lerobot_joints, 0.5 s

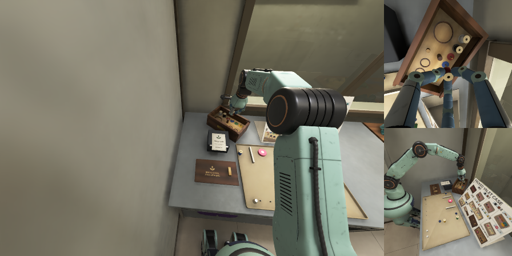R joints -1 41 64 1 55 35, 669 15 138, 22 2 -97, 80 -57 17, 14, tips 0 -15 146, 14 7 146, -13 7 146. Torso joints 268. Base. Camera 51 217 665, 66 6 -75, 9 -100 0
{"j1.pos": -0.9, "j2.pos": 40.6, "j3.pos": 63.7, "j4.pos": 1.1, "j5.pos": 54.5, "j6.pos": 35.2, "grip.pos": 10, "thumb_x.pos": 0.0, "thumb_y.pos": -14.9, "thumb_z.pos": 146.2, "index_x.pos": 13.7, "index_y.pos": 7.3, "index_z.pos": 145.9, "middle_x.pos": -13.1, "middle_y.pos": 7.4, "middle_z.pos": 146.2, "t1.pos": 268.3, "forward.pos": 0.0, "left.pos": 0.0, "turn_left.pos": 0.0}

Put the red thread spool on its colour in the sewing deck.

{"j1.pos": -1.9, "j2.pos": 46.9, "j3.pos": 56.7, "j4.pos": -0.1, "j5.pos": 53.7, "j6.pos": 43.6, "grip.pos": 0, "thumb_x.pos": 0.0, "thumb_y.pos": -6.7, "thumb_z.pos": 142.6, "index_x.pos": 4.4, "index_y.pos": 1.8, "index_z.pos": 141.0, "middle_x.pos": -2.9, "middle_y.pos": 1.0, "middle_z.pos": 141.0, "t1.pos": 268.3, "forward.pos": 0.1, "left.pos": 0.0, "turn_left.pos": 0.0}
